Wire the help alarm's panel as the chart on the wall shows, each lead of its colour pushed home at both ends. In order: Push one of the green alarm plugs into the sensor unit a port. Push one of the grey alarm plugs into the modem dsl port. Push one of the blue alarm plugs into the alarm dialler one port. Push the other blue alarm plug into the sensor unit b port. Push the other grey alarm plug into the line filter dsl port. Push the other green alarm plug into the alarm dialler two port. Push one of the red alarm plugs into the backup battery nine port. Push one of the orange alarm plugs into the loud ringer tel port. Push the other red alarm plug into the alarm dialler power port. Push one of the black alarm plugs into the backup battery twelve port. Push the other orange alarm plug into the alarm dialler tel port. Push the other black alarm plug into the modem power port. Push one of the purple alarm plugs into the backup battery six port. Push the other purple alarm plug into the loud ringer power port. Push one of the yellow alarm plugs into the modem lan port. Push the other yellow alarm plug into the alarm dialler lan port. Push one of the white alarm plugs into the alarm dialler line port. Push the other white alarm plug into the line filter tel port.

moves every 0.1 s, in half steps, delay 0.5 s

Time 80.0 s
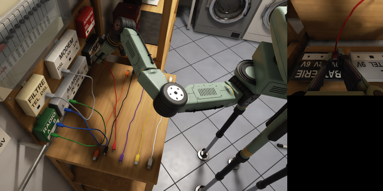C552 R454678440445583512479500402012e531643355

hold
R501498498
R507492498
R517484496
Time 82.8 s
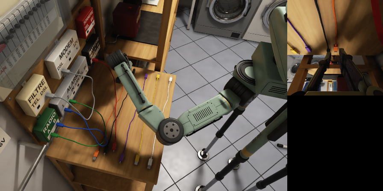C552 R488703446513582556402500522023e535677343

R498524512500498500500
R500532513
R500534510
R501528506
R500518503
R500508500
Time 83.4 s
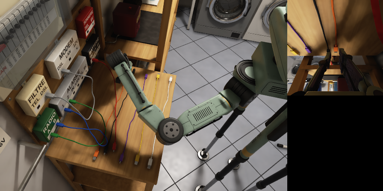C552 R488704446512582556402500522023e535678344

R500504500500500500477
R500502500
hold
hold
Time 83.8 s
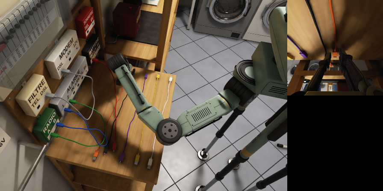C552 R488711448512582556402500522023e535682345

hold
hold
hold
hold
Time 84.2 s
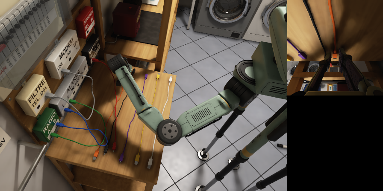C552 R488712448512582556402500521019e535682345

R500500500
R500490497e498490499
R499476494500498500500e498482496
R505452488500490500500e504472483
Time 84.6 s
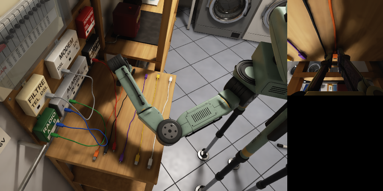C552 R488712448512582556402500521014e535682345

R513432485500480500500e510464472
R517410480500462500500e519452458
R518398478501446498500e525434451
R512388479501436498500e522420458
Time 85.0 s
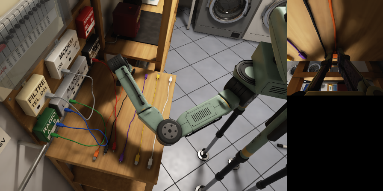C552 R488711448512582556402500522014e535682345

R502382481501432498500e521406471
R498376483500430500500
R496376483500430500500
R493378484500432500500e519384511
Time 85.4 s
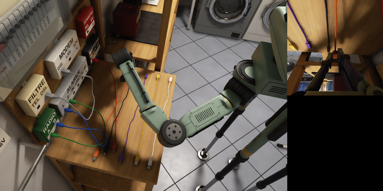C552 R490697445503582557400500506014e537674339

R487380484501430498500e522376526
R477392487500430500500e510400542
R462408489500432500500e483442561
R433436496500438500500e455484580
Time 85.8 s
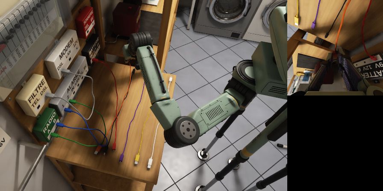C552 R492676441479582553407500464014e542654332

R408462504500444500500e450496589
R404486509499462502500
R417498512499480502500
R441502508500492503500
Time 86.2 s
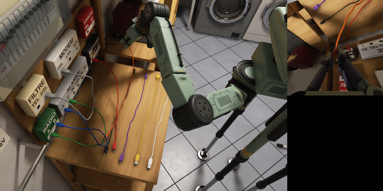C552 R489648438454582534441500419014e545631338

R461504507
R479504503
hold
hold
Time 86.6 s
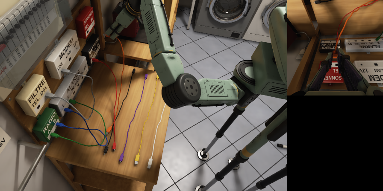C552 R473638438445583514475500403014e537628354

hold
hold
hold
hold
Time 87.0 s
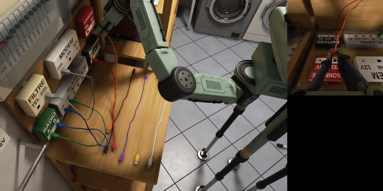C552 R464638439444582512479500402014e534628360

R493500502
R485502503
R481502505500498500500
R482502503
R483500504
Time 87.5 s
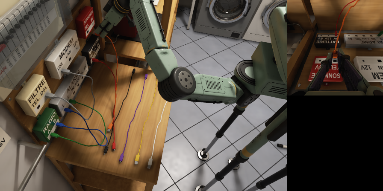C552 R464638440444582512479500402014e534628360

R485500503
R485500503
R487500503e499496507
R487500503e499494507
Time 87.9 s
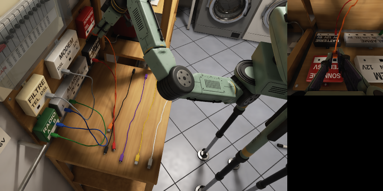C552 R460639440444582512480500402014e534629361

R487502503
R487504503
R487504503
R485504503
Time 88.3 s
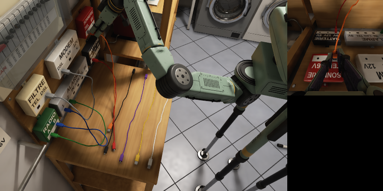C552 R458639441444582512480500402014e533629364

R483506502
R480506502
R477506502
hold
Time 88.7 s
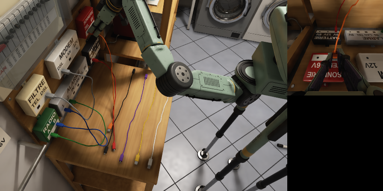C552 R456639441444582512479500402014e532628365

hold
hold
R492502501
R497500500500500503510
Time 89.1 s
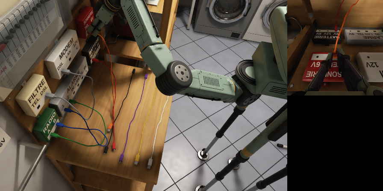C552 R455638442445583512479500402014e532628366

R500500500500500503509
hold
hold
hold
hold
